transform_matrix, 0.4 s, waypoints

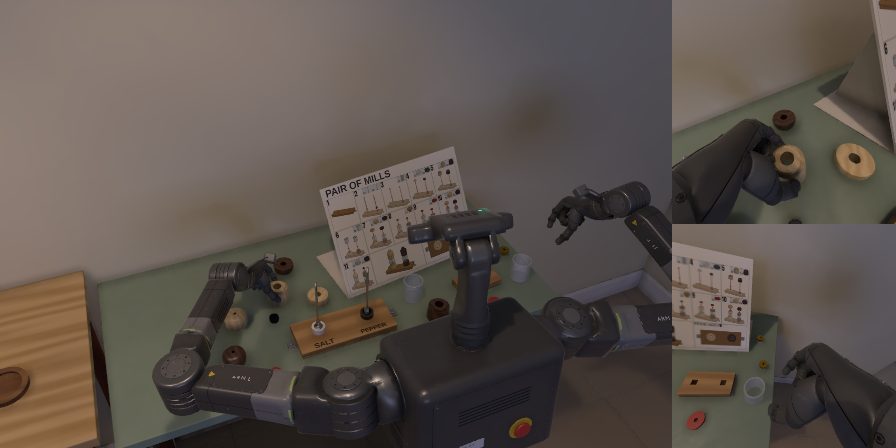R 371 -471 176, 12 37 -92, 95 -30 0, 30, tips 14 15 124, 15 78 125, 6 43 74, -10 40 66, -21 39 59. L 581 215 35, -10 -47 -88, -98 20 0, 32, tips 15 -15 124, 15 -81 126, 7 -44 73, -10 -40 65, -21 -40 59. Base. Camera -531 452 1164, 73 -27 -63, -36 -93 -2
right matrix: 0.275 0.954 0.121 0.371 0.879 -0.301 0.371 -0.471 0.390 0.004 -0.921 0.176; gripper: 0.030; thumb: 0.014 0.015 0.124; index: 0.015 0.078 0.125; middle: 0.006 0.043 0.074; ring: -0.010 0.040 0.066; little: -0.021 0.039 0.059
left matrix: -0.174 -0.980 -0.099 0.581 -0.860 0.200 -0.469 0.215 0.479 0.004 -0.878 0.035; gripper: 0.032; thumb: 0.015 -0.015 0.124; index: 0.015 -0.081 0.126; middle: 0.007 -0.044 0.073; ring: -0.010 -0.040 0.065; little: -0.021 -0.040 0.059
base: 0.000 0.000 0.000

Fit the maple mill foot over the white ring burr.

right thumb: 0.015 0.016 0.124
left matrix: -0.193 -0.976 -0.101 0.571 -0.857 0.217 -0.468 0.211 0.479 -0.004 -0.878 0.072; gripper: 0.016; thumb: 0.016 -0.031 0.122; index: 0.016 -0.065 0.123; middle: 0.007 -0.044 0.069; ring: -0.010 -0.040 0.061; little: -0.020 -0.040 0.055
